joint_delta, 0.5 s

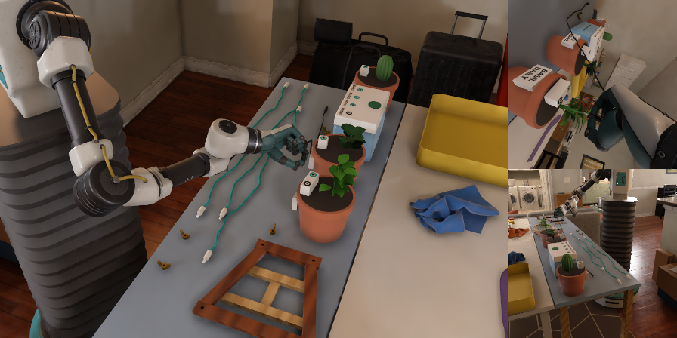R joints -23 50 106 -30 -34 11, 424 -490 1033, 45 -81 -39, 88 48 2, 0, tips 18 35 106, 19 55 107, 6 45 63, -10 43 56, -22 42 50. Torso joints 451. Base. Camera -304 -1221 1844, 47 61 -63, 80 -60 2

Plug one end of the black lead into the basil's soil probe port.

R508490468470537503500t502512494i503488491m500500500r500500500l500500500 B500500500
